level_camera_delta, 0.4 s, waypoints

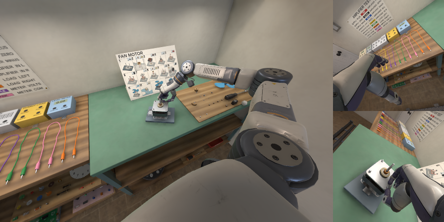R -2 448 494, -8 99 -8, -98 -9 -16, 4, tips 18 33 106, 18 61 108, 7 44 74, -10 41 66, -21 39 59. L -518 226 -49, 0 100 0, 59 0 -81, 96, tips 15 12 123, 21 -106 124, 4 -106 125, -13 -107 122, -28 -104 102. Base. Camera 530, 0 73 69, 100 0 0

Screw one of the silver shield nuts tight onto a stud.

R500500500500500500496t500502500i501495500m500500500r500499500l500500500 L500500500 B500500500
